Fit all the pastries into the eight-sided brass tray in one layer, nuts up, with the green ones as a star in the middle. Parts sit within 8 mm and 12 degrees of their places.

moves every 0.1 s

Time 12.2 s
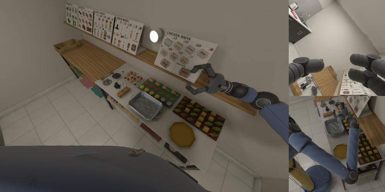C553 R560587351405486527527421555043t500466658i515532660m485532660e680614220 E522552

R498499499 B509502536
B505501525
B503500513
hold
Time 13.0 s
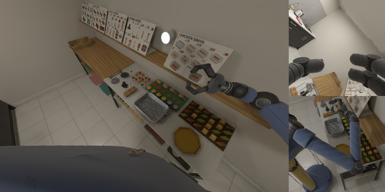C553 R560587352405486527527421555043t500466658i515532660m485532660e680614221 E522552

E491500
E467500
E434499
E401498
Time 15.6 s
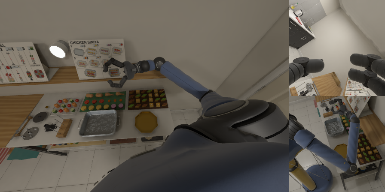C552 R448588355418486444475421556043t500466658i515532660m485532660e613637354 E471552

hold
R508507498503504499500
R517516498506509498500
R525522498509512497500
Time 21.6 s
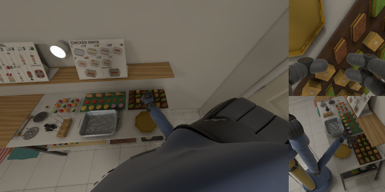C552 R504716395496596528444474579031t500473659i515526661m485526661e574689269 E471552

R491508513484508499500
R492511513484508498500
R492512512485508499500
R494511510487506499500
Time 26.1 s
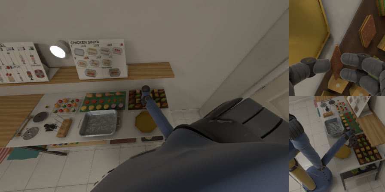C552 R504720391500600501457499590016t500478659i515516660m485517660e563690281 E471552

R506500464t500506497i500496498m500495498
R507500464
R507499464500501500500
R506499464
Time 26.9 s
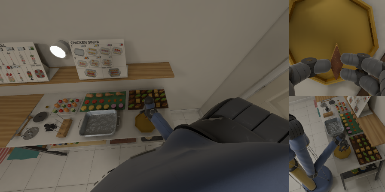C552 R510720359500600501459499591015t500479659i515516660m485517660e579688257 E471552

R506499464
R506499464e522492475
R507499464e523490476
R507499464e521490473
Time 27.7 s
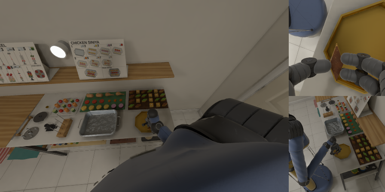C552 R515720333500600501460499592015t500479659i515516660m485517660e597680238 E471552

hold
hold
hold
R497499498500504500500
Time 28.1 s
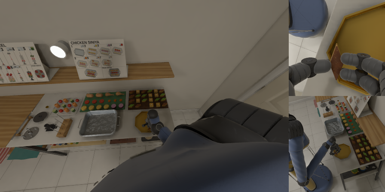C552 R515720332500600500461500592015t500479659i515516660m485517660e597680237 E471552

R495500497500508500500
R496502498500506500500
R498504499
R499506499
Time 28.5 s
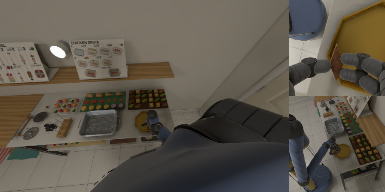C552 R514721331500600500468500595015t500479659i515516660m485516660e597680237 E471552

R500509499
R500514498
R500516498
R500512498i500497499
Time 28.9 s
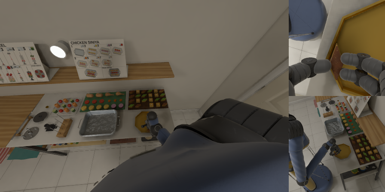C552 R514727331500600500468500595015t500479659i515516660m485516660e595680234 E471552

R500507498t500504498
hold
hold
hold
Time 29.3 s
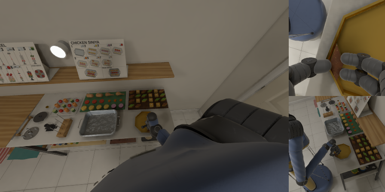C552 R514729331500600500467500595015t500479659i515516660m485516660e595680233 E471552

Rt500502499i500499499m500498499
R499498499t500500499i500499500m500500501
Rt500498500i500502500m500502500
R499497499t500497500i500503500m500503500
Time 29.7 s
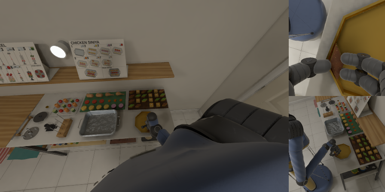C552 R514729331500600500467500595015t500478658i515516660m485516660e595680233 E471552

R500493499t500492501i500511500m500510500
R500489503t500488500i500515500m500515500
R501488518500502500500t500491500
R502489534500505499500
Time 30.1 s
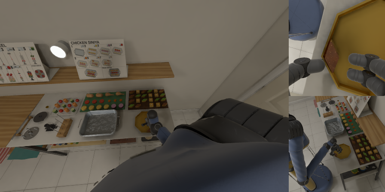C552 R514725336499600500469500595041t500467659i515530660m485531660e594681236 E471552

R503493546500506499500m500503500
R504497552500505500500
R503498554500505500500
R503498553501505500500
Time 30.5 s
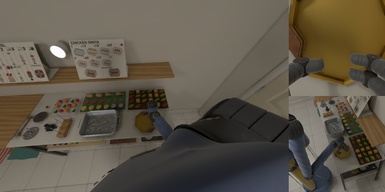C552 R516724358499600500477500597043t500466659i515532660m485532660e582687250 E471552

R505498553501505499500
R505498553501506499500
R504498553501506499500e482504544
R504499553501505500500e481502543
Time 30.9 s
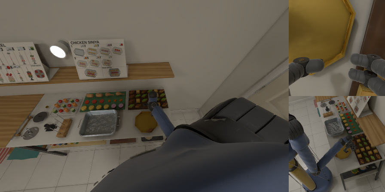C552 R518724378500600499484501599043t500466659i515532660m485532660e572690267 E471552

R505499553501505500500
R504500550501505500500
R503502539501505499500
R502503525501505499500
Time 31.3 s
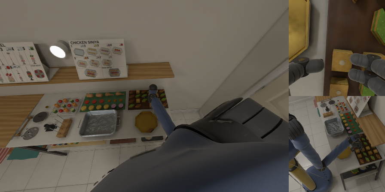C552 R520725400500600499493501600043t500466659i515532660m485532660e565689283 E471552

R501501511
R500499502
hold
R500499499501500500500
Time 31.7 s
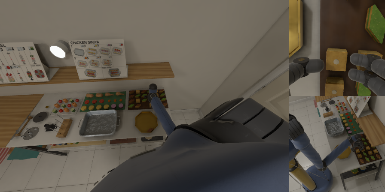C552 R520726402500600500494500600043t500466659i515532660m485532660e564689286 E471552

R500500499
R500505498
R500509498
R500507498
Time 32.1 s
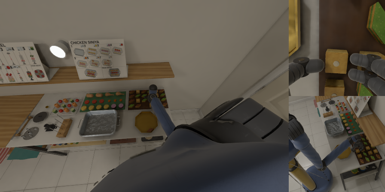C552 R521729402500600500494500600043t500466659i515532660m485532660e563690284 E471552

hold
hold
hold
Rt500507500i500495500m500495500
hold
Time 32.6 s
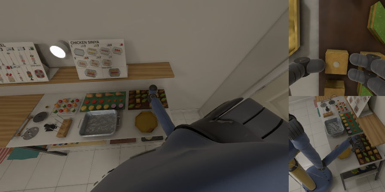C552 R521729402500600500494500600038t500469659i515530660m485530660e563690284 E471552

Ri500495500m500495500
Rt500498500i500499500m500495500
Rt500500499i500499499m500499499
Rt500502498i500498499m500499499
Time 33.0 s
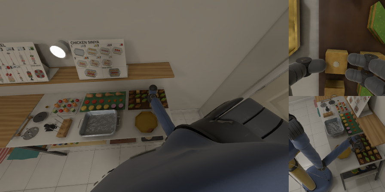C552 R521729402500600500494500600034t500470659i515528660m485526660e563690284 E471552

Rm500499499
Rt500503499i500497499m500497499
R500496499t500503499i500496499
R500491499t500504499m500496499
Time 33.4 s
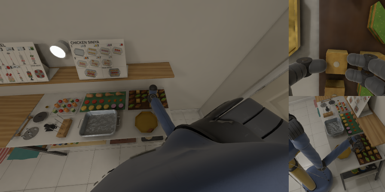C552 R521728402500600500494500600032t500471658i515526660m485526660e563690284 E471552

R499483494500498500500t500505499i500496499
R496475485500495500500m500496499
R495477477500492500500t500505498i500496499
R494487472500491500500m500496499
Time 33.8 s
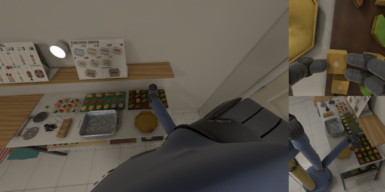C552 R519720395500600501486499599030t500473659i515525660m485525660e567689282 E471552

R492496469500491500500i500496499
R491500468499491500500
R492499469499491500500
R492499469500491500500
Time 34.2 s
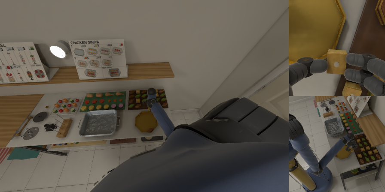C552 R516720382500600500473500596029t500473658i515524660m485524660e570690273 E471552

R492499469500491500500
R492499468499491500500
R492499468499491501500e507499479
R492499468500491501500e508499479
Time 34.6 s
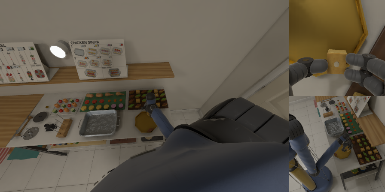C552 R513720371500600500462500592029t500473658i515524660m485524660e574689264 E471552

R492499468500491500500e507498478
R492499469500491500500t500505499i500496499m500496499e507498479
R492499469499491500500e507497479
R492499468499492500500
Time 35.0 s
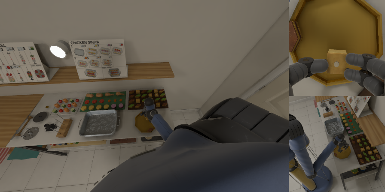C552 R509720356500600500448500586028t500474659i515524660m485524660e579688255 E471552

R492498468500492500500
R493499468500491500500t500505498i500495498m500496499
R492499469500491500500
R492499469499491501500
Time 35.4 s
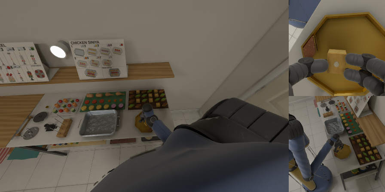C552 R506720344501600501438500578027t500474659i515523660m485523660e585686248 E471552

R493499472499491501500
R494499477500491500500
R496498486500493500500
R498499493
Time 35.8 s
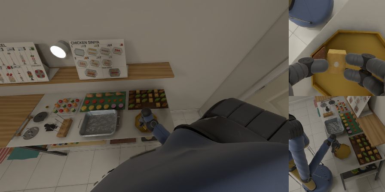C552 R504720336500600501429500571027t500474659i515523660m485523660e588684243 E471552

hold
hold
hold
R500502499
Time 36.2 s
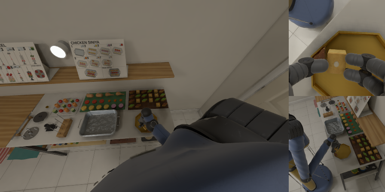C552 R504720336500600500429500571027t500474659i515523660m485523660e588684242 E471552

R501505498
R500508498
R500510498
R500512498
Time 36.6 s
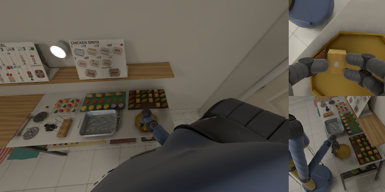C552 R504725335500600500429500571027t500474659i515523660m485523660e587684241 E471552

R501512498
R501509499
R500505499
hold
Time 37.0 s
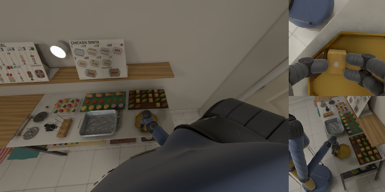C552 R504728335500600500429500571027t500474659i515523660m485523660e587684238 E471552

hold
hold
Rt500503499i500498499m500498500
R500498499t500501500i500499500m500499500
Rt500498500i500502500m500502500
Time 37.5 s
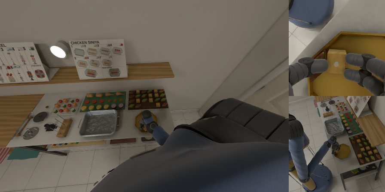C552 R504728335500600500429500571027t500474659i515523660m485523660e587684238 E471552

R500497499t500497500i500503500m500503500
R499494499t500495500i500505500m500505500
R498492501i500505500m500505500
R494490515500503500500
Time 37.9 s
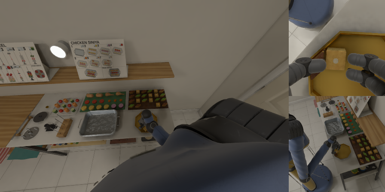C552 R504726336500600500430500571036t500469659i515528660m485528660e587684239 E471552

R489490531500505500500
R485493543500506500500t500500499
R482496547500506500500
R482498549500507500500
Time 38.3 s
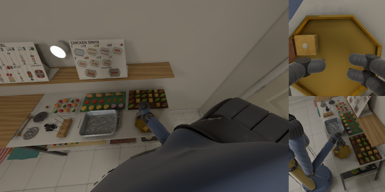C552 R498724354499600500436500577038t500469658i515529660m485529660e576689253 E471552

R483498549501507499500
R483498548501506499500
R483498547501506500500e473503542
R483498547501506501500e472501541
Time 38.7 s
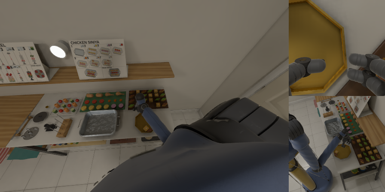C552 R491724375500600499444501583038t500469658i515529660m485529660e564691271 E471552

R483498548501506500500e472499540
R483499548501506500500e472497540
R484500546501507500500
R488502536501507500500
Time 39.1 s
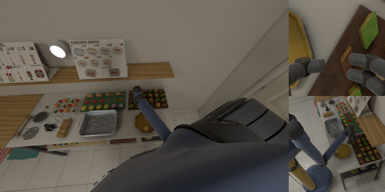C552 R485724393500600499451501587038t500469658i515529660m485529660e552690289 E471552

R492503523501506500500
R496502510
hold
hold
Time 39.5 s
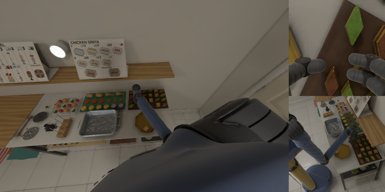C552 R483726400500600499456501590038t500469658i515529660m485529660e549689293 E471552

R500498498
hold
hold
R516495500500504500500t500497500i500503500m500503500
R534492501500508500500
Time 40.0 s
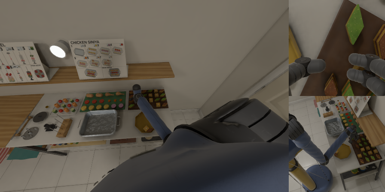C552 R485725400500600500458500591039t500469658i515530660m485530660e550689293 E471552

R546493501501509500500i500502500
R549497501500509500500
R550499502500509500500
R550499502500509500500
